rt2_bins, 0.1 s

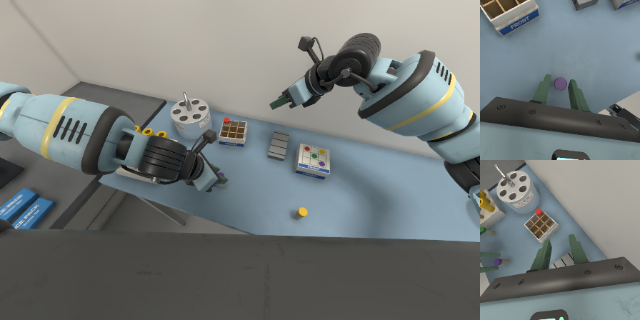R 605 -105 184, 43 49 -76, 75 -66 0, 35. L 413 71 61, 30 -39 -87, -79 -61 0, 35. Base. Head 1 57. Camera 185 2 495, 55 1 -84, 3 -100 0

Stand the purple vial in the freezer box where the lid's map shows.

0 128 128 128 128 128 128 174 128 128 128 128 128 128 174 128 128 128 128 128
